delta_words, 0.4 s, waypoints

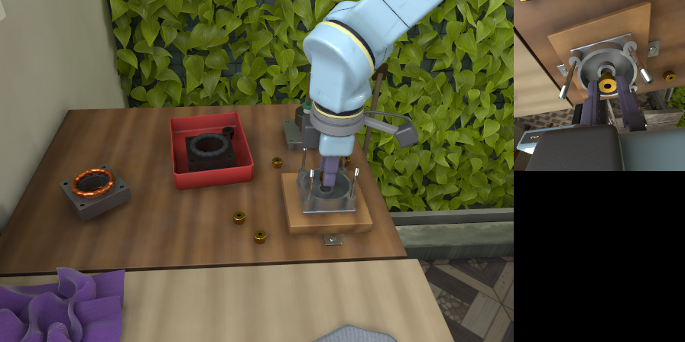R 106 393 472, 0 100 0, -2 0 100, 20. Camera 463, 0 63 77, 100 -1 0

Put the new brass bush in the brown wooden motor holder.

R down 1 tipaway 0 close 20
